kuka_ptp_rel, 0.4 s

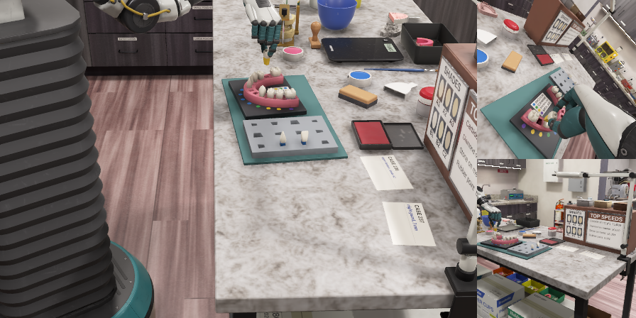R joints 44 -6 58 -46 -107 88, 550 -293 115, -6 -6 -100, -11 -99 6, 6, tips 15 32 124, 15 61 125, 7 45 63, -11 43 56, -22 42 51. Torso joints 456. Base. Camera -281 -1456 706, 46 71 -54, 84 -54 1

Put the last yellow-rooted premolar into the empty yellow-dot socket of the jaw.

PTP_REL {A1 -0.45, A2 -0.11, A3 -0.87, A4 -0.49, A5 0.94, A6 0.21}
GRIP(0.0)
